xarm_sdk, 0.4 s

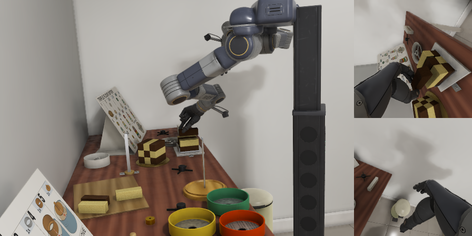R 319 -406 346, 12 5 -99, 29 -96 -2, 96, tips 15 -12 123, 21 106 124, 4 106 125, -13 107 122, -28 104 102. L 434 -104 115, 56 42 -72, -54 84 7, 23, tips 15 -28 124, 24 -66 125, 7 -67 125, -10 -41 59, -22 -41 54. Base. Camera -161 1474 515, 36 -91 -20, -93 -35 -7
right.set_servo_cartesian([318.9, -405.7, 345.9, -179.0, -7.3, 16.7])
right.set_gripper_position(850)
right.move_thumb(14.9, -12.1, 123.1)
right.move_index(21.1, 105.6, 124.2)
right.move_middle(3.9, 106.3, 125.3)
right.move_ring(-12.6, 106.7, 121.6)
right.move_little(-28.2, 104.4, 102.2)
left.set_servo_cartesian([433.6, -104.0, 115.0, 174.8, 43.8, -150.6])
left.set_gripper_position(204)
left.move_thumb(15.0, -28.3, 124.2)
left.move_index(24.0, -66.2, 124.8)
left.move_middle(6.5, -66.5, 124.8)
left.move_ring(-10.4, -41.4, 59.3)
left.move_little(-21.8, -41.2, 53.5)
base.move(0.0, 0.0, 0.0)

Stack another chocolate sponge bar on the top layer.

right.set_servo_cartesian([319.0, -405.5, 346.0, -179.1, -7.3, 16.7])
right.move_thumb(14.9, -12.0, 123.1)
left.set_servo_cartesian([433.7, -103.2, 97.8, 175.6, 43.0, -150.0])
left.set_gripper_position(71)
left.move_thumb(15.0, -32.4, 123.4)
left.move_index(23.7, -64.6, 124.5)
left.move_middle(6.4, -64.6, 124.6)
left.move_ring(-10.5, -41.6, 59.2)
left.move_little(-21.4, -41.2, 53.4)
base.move(-0.1, 0.1, 0.0)
